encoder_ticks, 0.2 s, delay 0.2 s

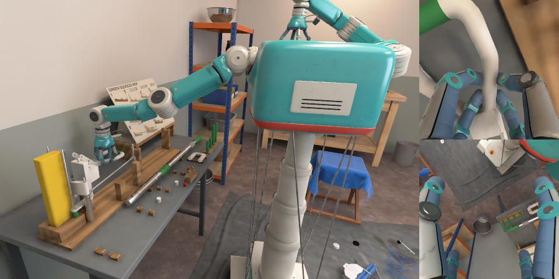R joints 110 20 -45 93 113 -115 17, 289 23 579, 0 0 -100, 0 100 0, 126, tips 0 -73 123, 72 0 123, 0 72 123, -72 0 123. L joints -18 53 56 36 45 -80 14, -2 822 77, 1 0 -100, 5 -100 0, 20, tips 0 17 122, 16 0 122, 0 -16 122, -17 0 122. Torso joints 563. Base. Camera -920 296 584, 93 7 -37, 9 -99 4
3299,2273,1534,3109,3333,745,2236,126,0,-73,123,72,0,123,0,72,123,-72,0,123,1840,2654,2689,2453,2555,1139,2207,20,0,17,122,16,0,122,0,-16,122,-17,0,122,563,0,0,2048

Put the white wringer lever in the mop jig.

3301,2273,1535,3106,3334,743,2235,126,0,-69,123,69,0,123,0,69,123,-69,0,123,1836,2653,2690,2465,2556,1132,2210,5,0,-2,111,-12,1,104,0,10,104,10,1,104,562,0,0,2048
